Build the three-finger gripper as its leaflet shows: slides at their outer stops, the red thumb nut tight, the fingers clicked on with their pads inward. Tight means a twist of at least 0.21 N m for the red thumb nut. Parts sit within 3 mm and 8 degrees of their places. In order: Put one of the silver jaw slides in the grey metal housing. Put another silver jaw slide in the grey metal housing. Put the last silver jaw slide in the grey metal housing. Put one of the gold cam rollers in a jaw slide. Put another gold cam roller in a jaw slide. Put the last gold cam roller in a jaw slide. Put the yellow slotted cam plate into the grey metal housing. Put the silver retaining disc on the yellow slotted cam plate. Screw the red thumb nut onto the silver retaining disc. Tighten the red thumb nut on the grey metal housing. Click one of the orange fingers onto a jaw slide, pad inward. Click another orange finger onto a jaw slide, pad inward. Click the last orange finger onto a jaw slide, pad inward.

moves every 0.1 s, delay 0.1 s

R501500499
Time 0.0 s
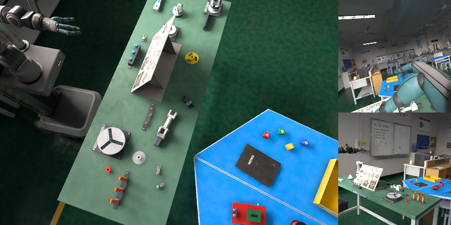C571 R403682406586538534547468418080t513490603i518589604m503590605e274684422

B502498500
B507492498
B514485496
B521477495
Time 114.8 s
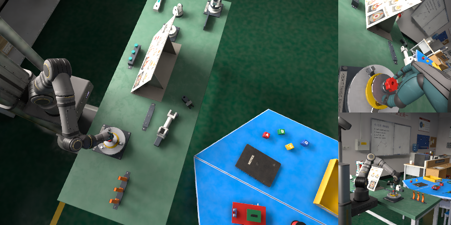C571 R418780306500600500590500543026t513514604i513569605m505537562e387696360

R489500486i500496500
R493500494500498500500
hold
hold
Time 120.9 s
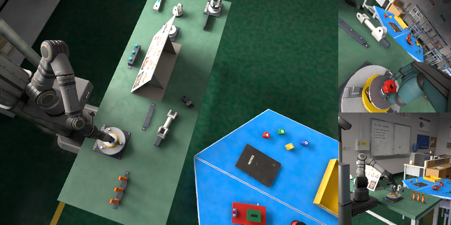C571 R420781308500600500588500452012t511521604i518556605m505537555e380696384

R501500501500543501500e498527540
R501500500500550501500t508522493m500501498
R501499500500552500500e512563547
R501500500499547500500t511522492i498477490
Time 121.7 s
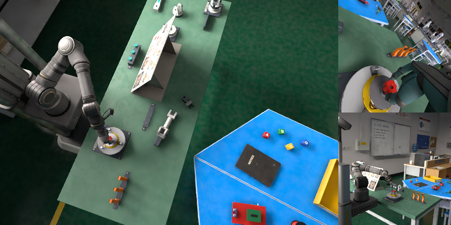C571 R420781308500600500522500402012t509521604i520555605m505538553e383721405

hold
R502499500t508515496i495483493
R503498500t501503500i498498500
Rt499499500i500501500
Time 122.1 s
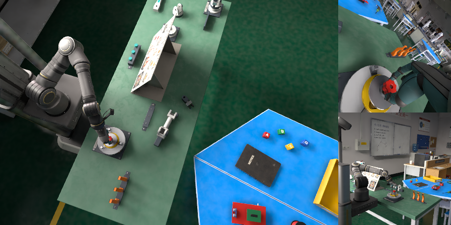C571 R420781308500600500522500402013t510521604i519555605m505538552e383722405

R501499500501500500500t500499500i503501500
Rt501499500i502501500
R500500499501498500500t501498500i501502500
R500500499500488500500t503493500i498507500m500499504
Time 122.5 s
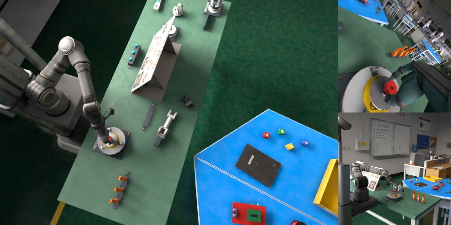C571 R420780309500600500522500402016t508518604i521557605m505538552e383721405

R500500499500476500500t504494500i496508500m500500505
R500500499500467500500t503497500i494506500m500500505e486447474
R500500499500466500500t502500500i496502500m500500505
R500500499500476500500i496500500m500500504
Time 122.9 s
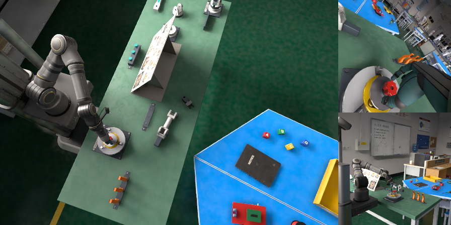C571 R421780309500600500548500412025t512513604i516565606m505538557e380711401

Rm500499504
Ri498500500
R500500499500499500500
hold
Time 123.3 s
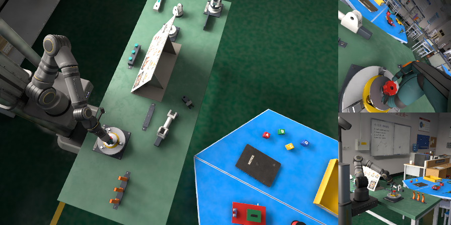C571 R420780309500600500561500421024t512514604i513564606m505537562e378702394

hold
hold
R500500500500504500500t501503500i500497500
R500501500500507500500t501505500i500495500
Ri500495500
